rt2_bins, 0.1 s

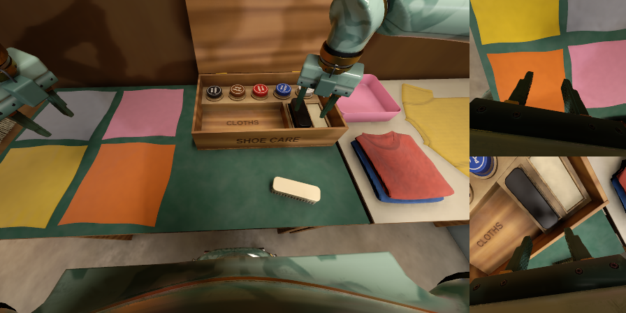R 514 -220 898, 3 -4 -100, -45 -89 3, 56. L 460 377 941, 7 21 -98, 94 -35 -1, 50. Base. Head -3 60. Camera 206 -3 1196, 50 -2 -87, -5 -100 0

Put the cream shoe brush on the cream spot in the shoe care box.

0 122 130 128 127 126 115 125 128 128 128 128 128 128 140 128 128 128 128 128
